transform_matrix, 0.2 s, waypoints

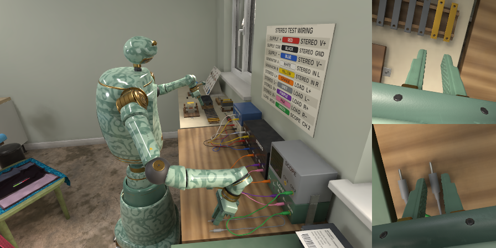R 376 -487 16, -41 0 -91, 0 100 1, 23. L 444 505 161, 39 1 -92, 1 -100 -1, 23. Base. Camera 272 -1104 707, 2 91 -41, 100 -5 -7
right matrix: -0.912 -0.004 -0.411 0.376 -0.006 1.000 0.004 -0.487 0.411 0.006 -0.912 0.016; gripper: 0.023
left matrix: 0.920 0.010 0.392 0.444 0.005 -1.000 0.015 0.505 0.392 -0.012 -0.920 0.161; gripper: 0.023
base: 0.000 0.000 0.000

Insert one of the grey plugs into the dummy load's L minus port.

right matrix: -0.912 0.003 -0.410 0.376 0.000 1.000 0.007 -0.487 0.410 0.006 -0.912 0.016; gripper: 0.000
left matrix: 0.920 0.014 0.392 0.444 0.008 -1.000 0.017 0.505 0.392 -0.012 -0.920 0.160
